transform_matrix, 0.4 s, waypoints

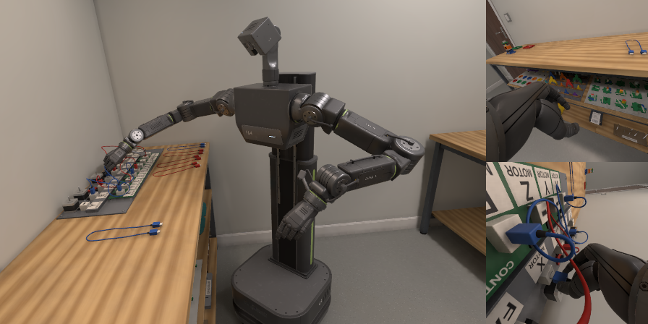R 500 -600 58, 50 -49 -72, 76 65 9, 6, tips 12 26 104, 13 51 105, 6 38 53, -8 36 47, -18 35 42. L 425 298 50, -1 -48 -88, -100 0 1, 17, tips 12 -19 104, 13 -60 105, 5 -36 62, -8 -34 56, -18 -33 50. Base. Camera 994 678 526, -69 -63 -36, -65 76 -6
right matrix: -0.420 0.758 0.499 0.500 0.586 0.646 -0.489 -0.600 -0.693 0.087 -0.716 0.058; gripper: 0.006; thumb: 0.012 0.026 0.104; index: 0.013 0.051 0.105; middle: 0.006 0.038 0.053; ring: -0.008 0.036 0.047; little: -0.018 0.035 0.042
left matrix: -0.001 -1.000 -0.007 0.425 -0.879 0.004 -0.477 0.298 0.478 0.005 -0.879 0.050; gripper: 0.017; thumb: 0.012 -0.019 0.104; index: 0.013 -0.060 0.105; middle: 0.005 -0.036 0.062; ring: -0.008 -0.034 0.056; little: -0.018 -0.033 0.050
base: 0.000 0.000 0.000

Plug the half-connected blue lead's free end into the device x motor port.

right matrix: -0.432 0.741 0.515 0.501 0.581 0.665 -0.470 -0.597 -0.690 0.096 -0.717 0.056; gripper: 0.000; thumb: 0.014 0.036 0.101; index: 0.015 0.042 0.102; ring: -0.009 0.036 0.047; little: -0.018 0.034 0.043
left matrix: -0.001 -1.000 -0.006 0.425 -0.879 0.004 -0.477 0.298 0.477 0.005 -0.879 0.051; gripper: 0.016; thumb: 0.012 -0.019 0.105; middle: 0.005 -0.035 0.062
